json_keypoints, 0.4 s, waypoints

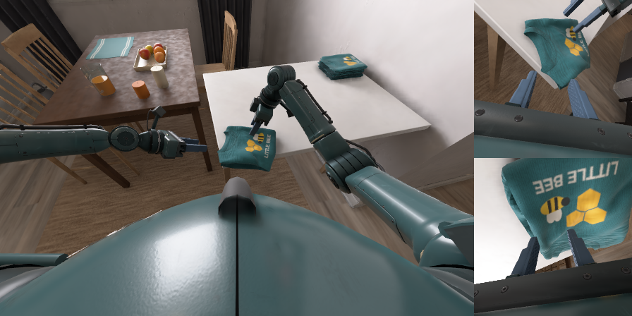R 562 -63 845, 4 29 -96, -99 16 0, 45. L 456 128 866, 37 -74 -55, -72 -61 33, 50. Base. Head 0 54. Camera 102 0 1286, 58 0 -81, 0 -100 0
{"right": {"points": [557.1, -98.2, 959.9, 594.5, -68.3, 845.2, 530.3, -57.7, 845.5]}, "left": {"points": [411.3, 217.4, 932.5, 431.1, 106.7, 877.8, 481.5, 149.4, 854.4]}, "base": [0.0, 0.0, 0.000], "head": [0.001, 0.948]}

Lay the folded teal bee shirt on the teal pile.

{"right": {"points": [544.7, -92.1, 960.2, 582.6, -66.8, 844.0, 515.5, -55.6, 844.5]}, "left": {"points": [441.3, 240.8, 896.4, 470.1, 119.9, 879.3, 507.8, 157.9, 829.7]}, "base": [0.0, -0.1, 0.000]}
